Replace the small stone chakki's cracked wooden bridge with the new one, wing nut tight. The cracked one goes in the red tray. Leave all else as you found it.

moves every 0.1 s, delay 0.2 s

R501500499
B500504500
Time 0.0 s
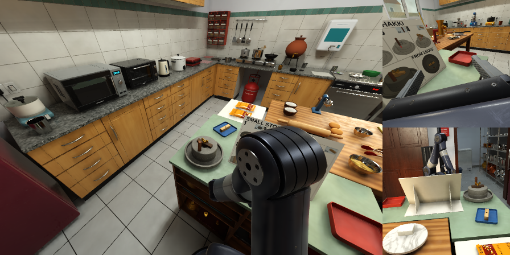C539 R587627307600507504505478403110e537541279 E527538

B501514500
B501528500
B501541500
B502550500
B502557499
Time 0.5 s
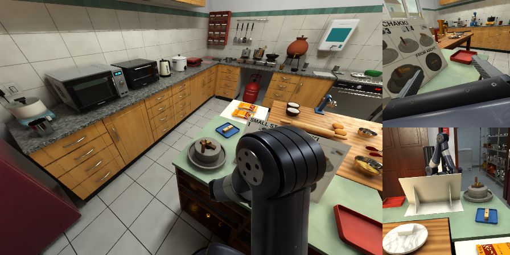C539 R587627307600507504505478403110e536542280 E527538

B502560499
B502561500
B502556500
B502551499
B502541500
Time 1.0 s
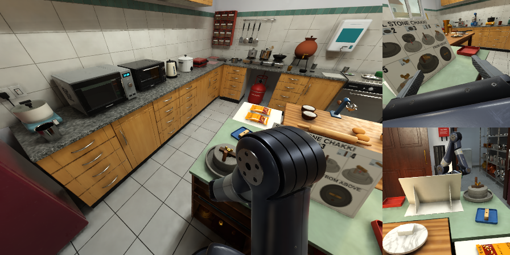C539 R588627307600507504505478403110e537541279 E527538

B501528500
B500515500
R501499499
hold
hold
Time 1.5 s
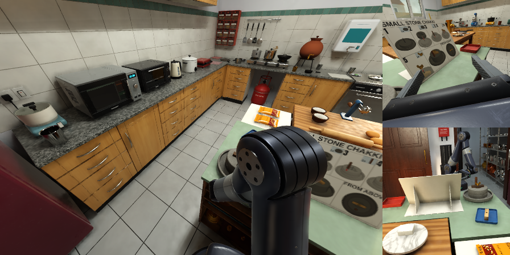C539 R588627307600507504505478403110e537541279 E527538

hold
E497500
E480502
E450504
E415506
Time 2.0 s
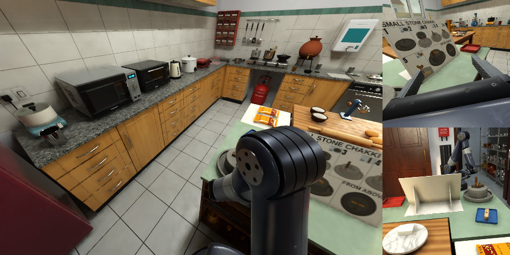C539 R586627309600507506507478403110e536541280 E526539

E388508
E375510
E379510
E399508
E433505
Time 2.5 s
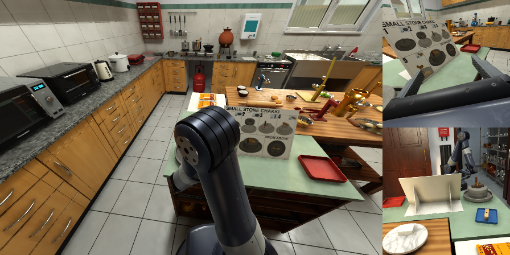C541 R528625341581507558558478421110e501540289 E493541

hold
hold
hold
hold
hold
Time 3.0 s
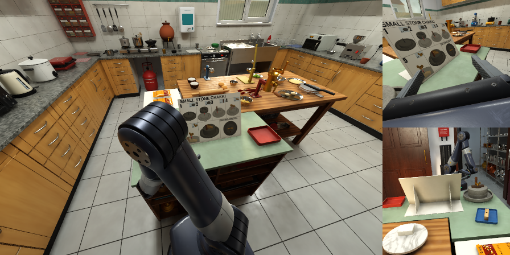C542 R501625344566507575574478437110e487540288 E480542

hold
R498494502499505507460
R495488504499510513460
R493486505499511515460
R492487505499511515460
R491487505499511516460
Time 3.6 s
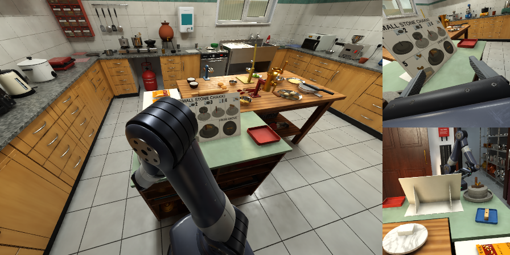C542 R499621345572518567569488429091e494536286 E480542

R491487505498512516460
R491488505498512515465
R490489505499511515500
R489489506499511515500
R488489506499511516500
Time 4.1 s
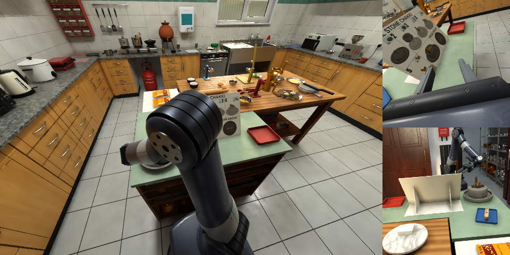C542 R493615348576542550553504415046e502533284 E480542

R487490506499511516500
R487491506499511515500
R486491507499511515500
R485492508499511515500
R485493508498511515500
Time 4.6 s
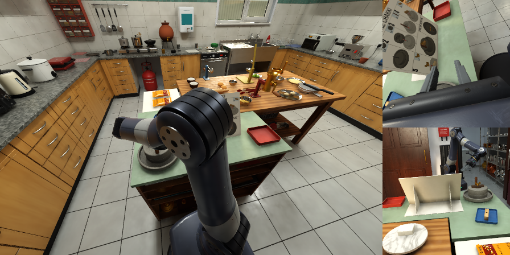C542 R485609351569564533530515406038e505532286 E480542

R484494508498511516500
R483496509499511516500
R482497509499512515500
R482498509499511515500
R482500510499511515500
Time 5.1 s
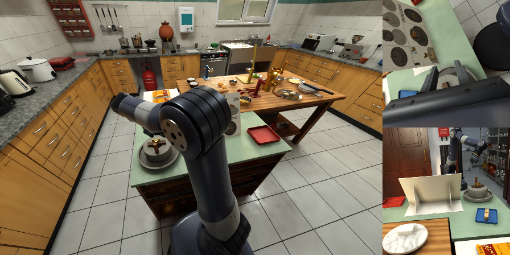C542 R476607356553583517504517402038e504533290 E480542

R481502510499511516500
R481503510499511516500
R482504509499512516500
R482506509499511516500
R482508509499511516500
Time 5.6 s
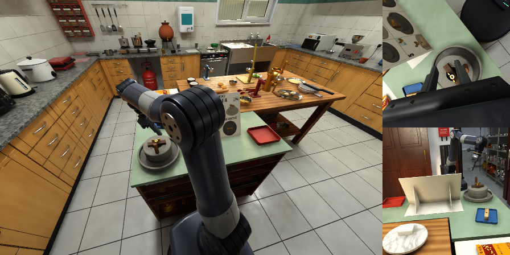C542 R466608361532594507481514403038e503535294 E480542

R482508509499511516500
R483509509498511515500
R485508508499514514500
R491505505500529509500
R497501501500545504500
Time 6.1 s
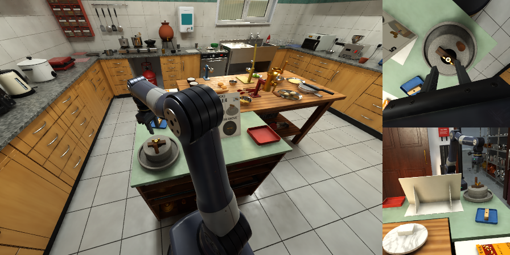C542 R455613367503600500454501411038e504537299 E480542

R500500500500553501500
R502500499500553500500
R501500499500554500500
R501499499500554501500
R501499500500554501500
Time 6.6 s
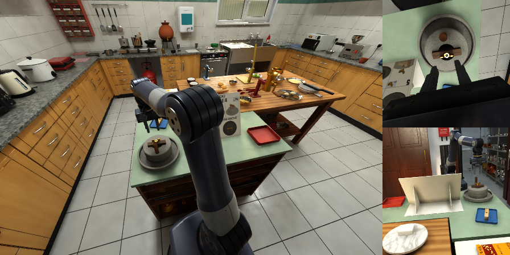C542 R454614367500600500401500485038e504537300 E480542

R501499500500553500500
R501499499499553500500
R501499499500551501500
R501500500500532501500
hold
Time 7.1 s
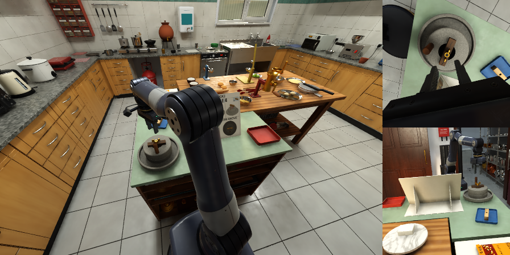C542 R454614367500600500434500575038e504537300 E480542

hold
hold
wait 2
R502498499
hold
R502499499
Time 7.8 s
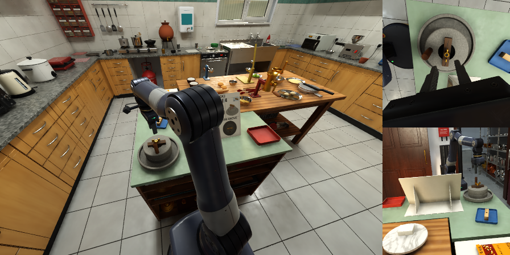C542 R454614367500600500441500581038e504537300 E480542

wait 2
R500509501500501500500
R500520501
R500529501500501500500
R500533501
R500531501500501500500
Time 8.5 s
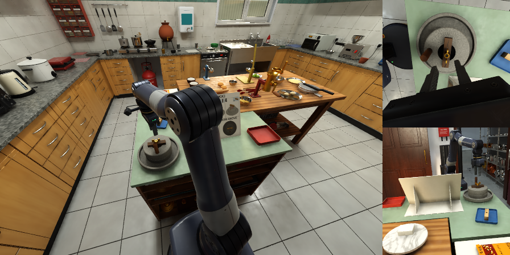C542 R454618367500600500442500582038e504537301 E480542

R500526500
R501519500
R501515500
R501508499
hold
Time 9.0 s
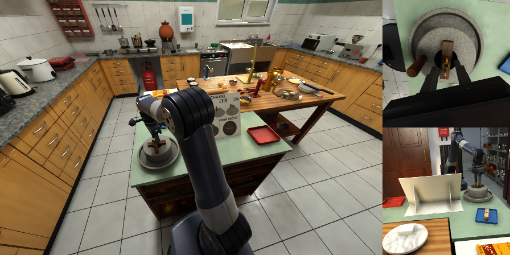C542 R454634368500600500443500582038e500540305 E480542

hold
R501499500
R501499500500500500462
hold
hold
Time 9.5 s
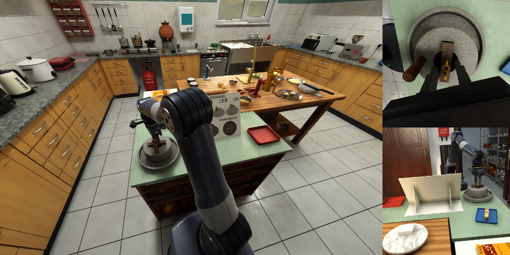C542 R454636368500600500443500582037e500540305 E480542

hold
hold
hold
R500499500501496500500
R500499500501477500500
R500499500500456500500
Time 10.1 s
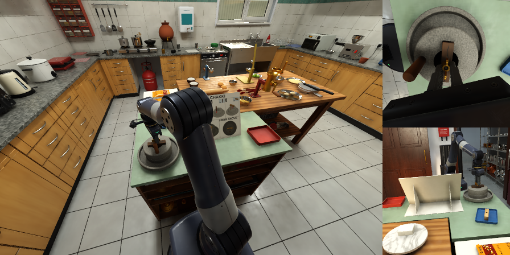C542 R454636367500600500443500582018e500540305 E480542

R500499499500447500500
R500499499500450500500
R500499499500468500500
hold
R500499499500498500500
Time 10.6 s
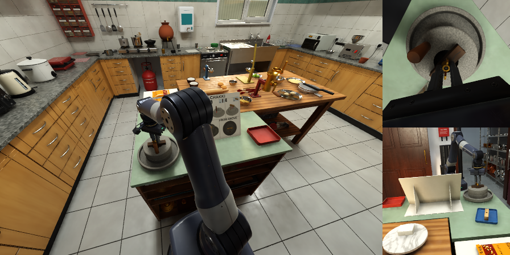C542 R454636367500600500402500519018e500540305 E480542

hold
hold
R500499499500501500534
hold
hold
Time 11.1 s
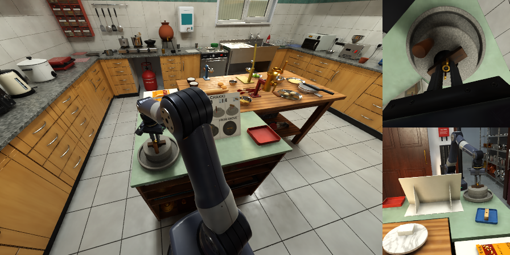C542 R454636367500600500401500514018e500540305 E480542

hold
hold
hold
R501499500
R495494503
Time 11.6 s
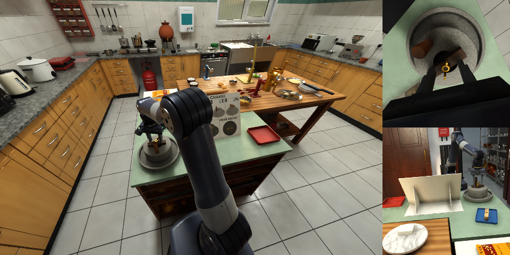C542 R454636367500600500401500515052e500540305 E480542

R490490508
R488493515500504500500
R488497520500508500500
R486498517500510501500
R485499508500511501500
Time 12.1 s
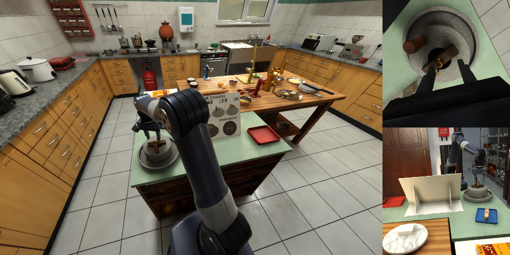C542 R449633372500600500402500519052e496544309 E480542

R485499496501511500500
R489499486501511500500
R496499479500510501500
R502499477500510501500
R509499480500511500500
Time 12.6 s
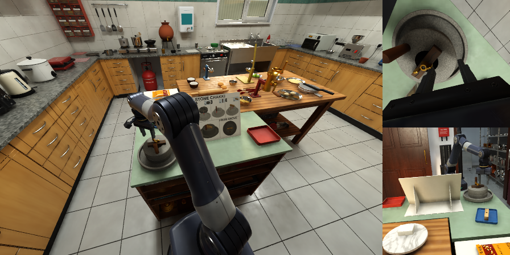C542 R443633373501600500407500536052e493546310 E480542

R515499486500511500500
R520499497499510500500
R521499508499510500500
R517499519500511500500
R513499525500511500500
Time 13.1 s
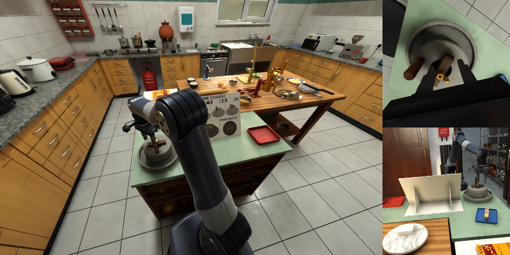C542 R447633366500600500416500554051e498541304 E480542

R507499527500510500500
R499499524500510500500
R491499515501510500500
R486499506501510500500
R484499494501510500500
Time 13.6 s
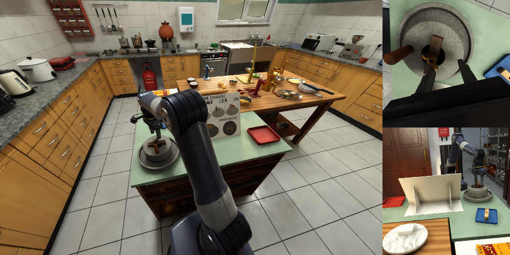C542 R451633378500600499430501571052e497546312 E480542

R485499485500510500500
R490499479500510501500
R497499478500511501500
R507499482500511500500
R515499487500510500500
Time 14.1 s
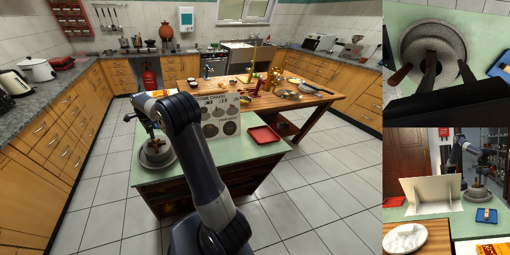C542 R445633373500600500445500583052e495544309 E480542

R521499497500510500500
R525499506500511500500
R524499515500511500500
R521499520500510500500
R511499522500510499500
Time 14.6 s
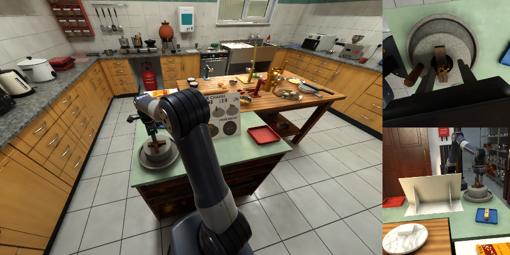C542 R452633370500600500461500592052e500541306 E480542

R501499519500510499500
R492499514501510500500
R485499505501510500500
R481499495500510500500
R481498488500510501500
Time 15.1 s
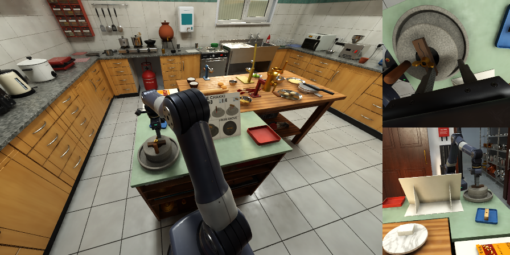C542 R455632380500600500480500598052e499545312 E480542

R486499483500510501500
R495499481500510500500
R507499482500511500500
R517499486500511501500
R525499493500510501500
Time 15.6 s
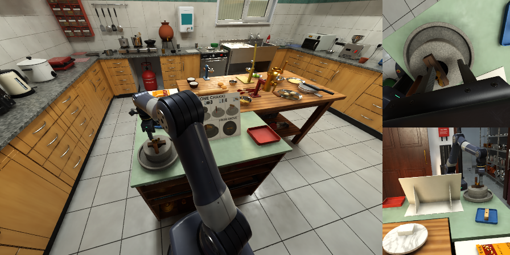C542 R448632373500600500501500600051e497543308 E480542

R526499498499510500500
R511501493
R494502487500502499500
R490505490
R497507496
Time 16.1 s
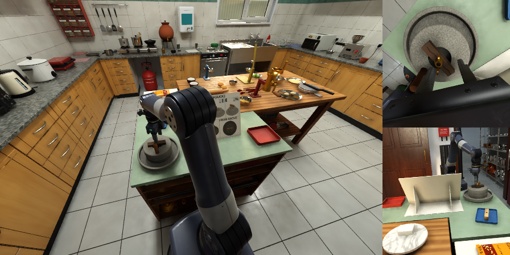C542 R456633369499600500516500599052e501540304 E480542

R501506500
R501501500
hold
hold
R501499500500500500460
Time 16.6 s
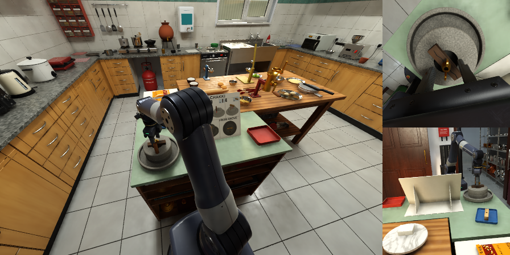C542 R454635367500600500517500599052e500540305 E480542

R501499500500500500460
R501500499500500500460
R501500499500500500460
R501499500500500501466
hold
hold
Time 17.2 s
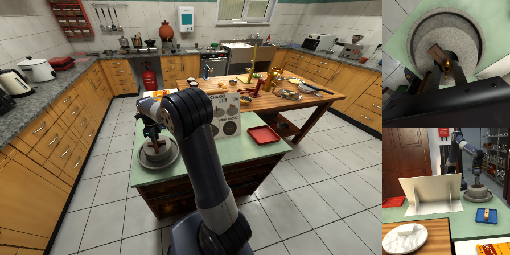C542 R454635367500600500517500599020e500540305 E480542

hold
R501499500500496500500
R501499500500477500500
R501499500501458500500
R501499500501449499500
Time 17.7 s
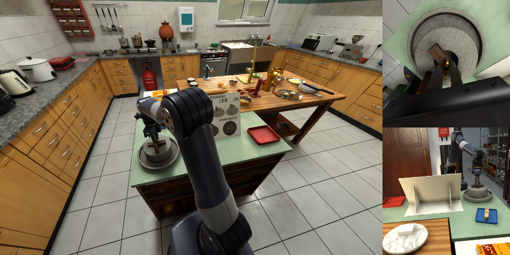C542 R454635367500600500510500599018e500540305 E480542

R501499500501448499500
R501498500501447500500
R501497500500447500500
R501497499500447499500
R501498499501451500500
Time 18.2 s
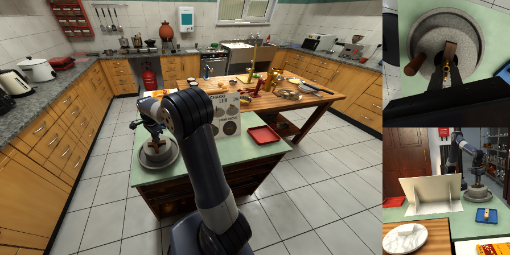C542 R454635367500600500418500557018e500540305 E480542

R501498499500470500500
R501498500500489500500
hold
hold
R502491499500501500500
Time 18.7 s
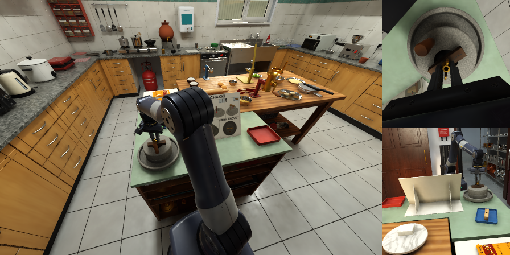C542 R454634367500600500401500513018e501540305 E480542

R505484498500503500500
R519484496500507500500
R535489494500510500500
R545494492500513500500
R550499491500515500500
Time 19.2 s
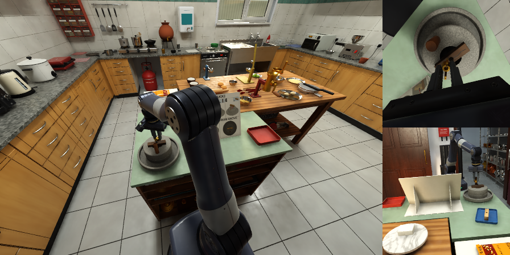C542 R462628366500600500403500522019e506536300 E480542

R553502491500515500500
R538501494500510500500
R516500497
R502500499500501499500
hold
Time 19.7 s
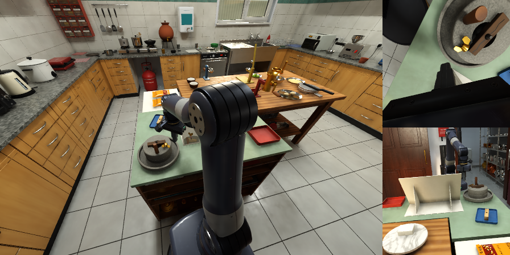C542 R482628363499600500409499542000e516532293 E480542

hold
R498500500504495505540
R496501501508490509540
R494501500509488510540
R491502500509488510540
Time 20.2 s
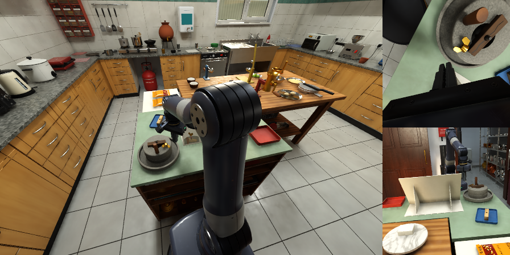C542 R481629363493600506407491535012e518531291 E480542

R489503499510488509540
R488503499511488508538
R488503499511488507500
R488503499512488506500
R488503499513488505500
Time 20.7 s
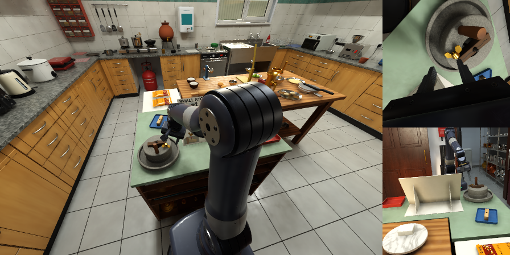C542 R476630363476595519404473513053e520529286 E480542

R489503499514489504500
R492501500515490503500
R495500500514491502500
R498500500509495501500
hold
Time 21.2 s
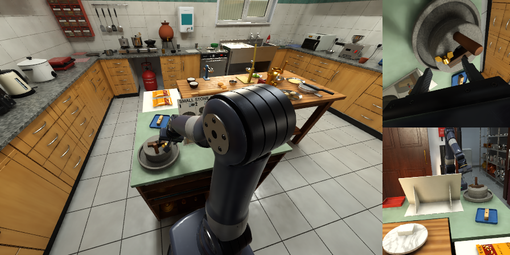C542 R470632363463585538407467482068e522528281 E480542

hold
R500507500499500500500
R500514500498501499500
R501516500
R501514499
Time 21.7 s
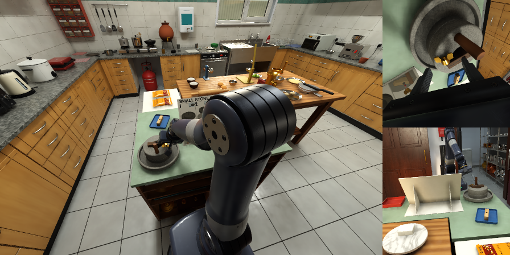C542 R469634363462584539408467481068e521528282 E480542

R501512499
R500509500
hold
R501501500
hold
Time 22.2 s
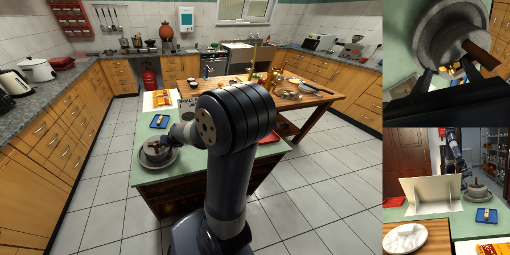C542 R469640363463585539407468482068e519530287 E480542

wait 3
R500500500
hold
hold
R500499500
hold
hold
R501500500500500500460
R501500500500500500460
R501500500500500500460
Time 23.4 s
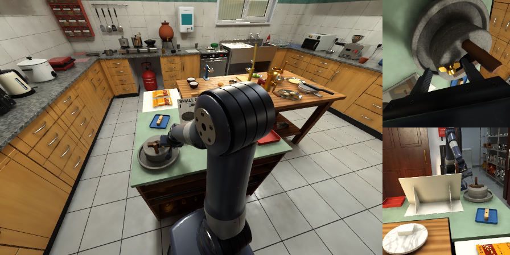C542 R469641363463585539407468482063e518530287 E480542

R500499500500500500460
R500499500500500500460
R501499500500500500490
R501500499500500500490
R501500499500500500490
hold
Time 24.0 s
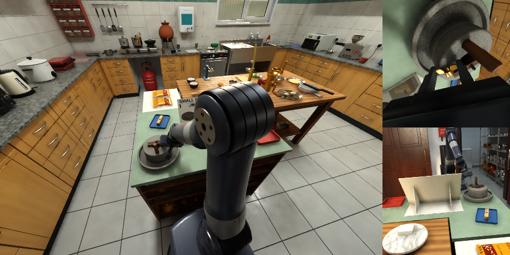C542 R469641363463585538407468482044e518530287 E480542

hold
R500499500
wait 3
R501492500498502501500
R502485499495504503500
R505487498491507504500
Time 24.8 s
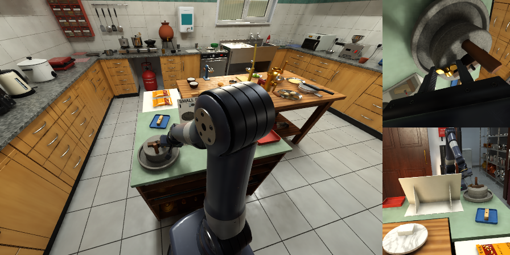C542 R469640363463585538407468482044e519530286 E480542

R508494498487510505500
R511499499486511505500
R513502498486511505500
R515504498486511504500
R516506499486511504500
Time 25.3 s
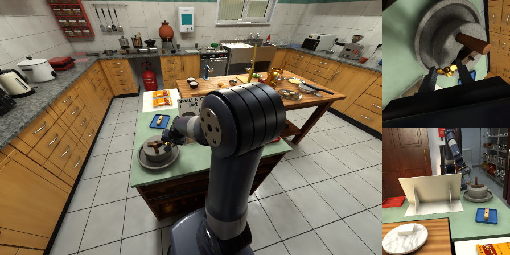C542 R473636362461588527409459505044e521529286 E480542

R517507499486512504500
R517508498485512504500
R517508498485511503500
R517509499486511503500
R517510499486511504500
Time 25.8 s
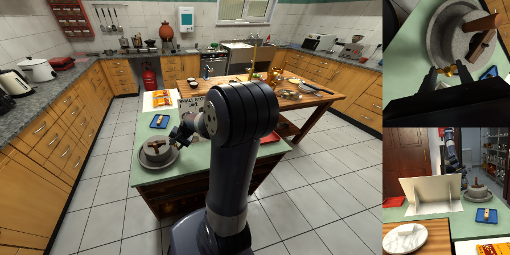C542 R481639361459590512416457534044e522531291 E480542

R517511498486511504500
R517511498485511504500
R515511498485511504500
R515511499485511504500
R515511499485510504500
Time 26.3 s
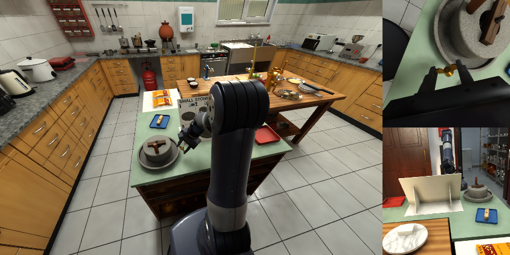C542 R491646360453588495431466564044e525535304 E480542

R514511499485510505500
R512511498485510505500
R511511498485509505500
R510510498485509506500
R509510498485508506500
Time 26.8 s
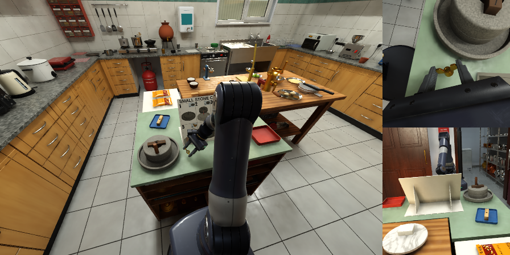C542 R498652360443580481448482583044e530541316 E480542

R507509499485508506500
R504508499485507507500
R503507498485506507500
R501509499491504504500
R500511499
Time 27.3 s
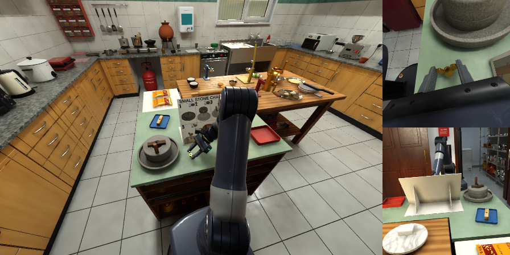C542 R501657359430565469462503592044e536551328 E480542

R500507499500500500500
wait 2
R500500500
R500501500
hold
R500502499
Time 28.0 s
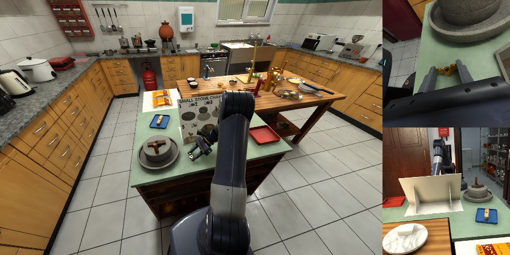C542 R501661359428561467464507593044e537553331 E480542

hold
hold
R500502499500500499514
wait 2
R500500500
R500493500
